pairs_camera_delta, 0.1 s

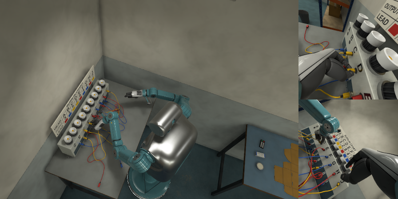R -184 -24 1765, -78 18 60, -63 -17 -76, 13, tips 15 27 124, 16 66 126, 6 44 74. L -472 195 1696, -79 -14 60, 28 -95 16, 0, tips 15 -39 123, 16 -60 125, 7 -45 63. Base. Camera 1726, 14 -54 -83

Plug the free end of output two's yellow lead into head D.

R: position x=-1 y=+0 z=+1 rotation rx=-0.1 ry=+0.0 rz=+0.0 thumb thumb_x=+0 thumb_y=+0 thumb_z=+1 index index_x=+0 index_y=+0 index_z=+0 middle middle_x=+0 middle_y=+0 middle_z=+0 | L: position x=-10 y=-8 z=+1 rotation rx=+0.2 ry=+0.0 rz=+0.4 thumb thumb_x=+5 thumb_y=-29 thumb_z=-15 index index_x=+6 index_y=+31 index_z=-16 middle middle_x=+0 middle_y=+0 middle_z=+0 | base forward=+0 left=+0 turn_left=+0.0
